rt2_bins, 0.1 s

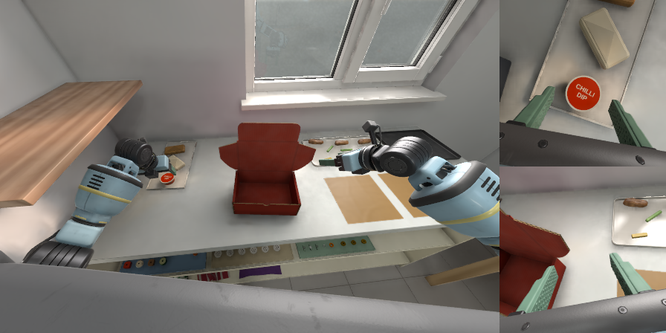R 578 -241 192, 65 36 -67, 48 -88 -1, 75. L 564 405 67, 38 11 -92, 27 -96 0, 78. Base. Head 5 46. Camera 138 7 586, 69 6 -72, 9 -100 0

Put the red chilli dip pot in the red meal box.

0 128 128 128 128 128 128 81 129 128 124 128 128 128 75 128 128 128 128 128
